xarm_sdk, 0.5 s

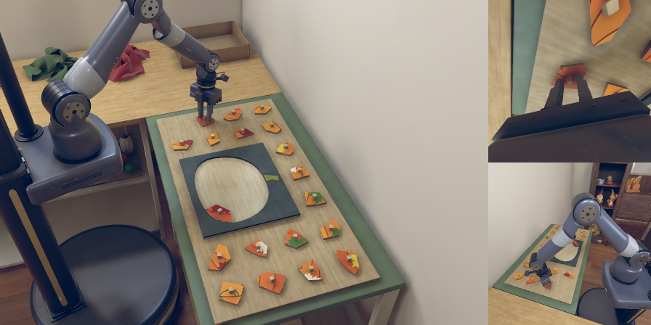R 526 37 837, -14 -6 -99, 43 -90 0, 27. Base. Camera -106 -1264 1915, 39 63 -67, 85 -53 0
arm.set_servo_cartesian([525.7, 37.1, 836.6, -179.8, 8.8, 25.5])
arm.set_gripper_position(208)
base.move(0.0, 0.0, 0.0)

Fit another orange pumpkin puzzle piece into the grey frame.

arm.set_servo_cartesian([525.9, 36.0, 837.0, -179.8, 8.8, 25.4])
arm.set_gripper_position(0)
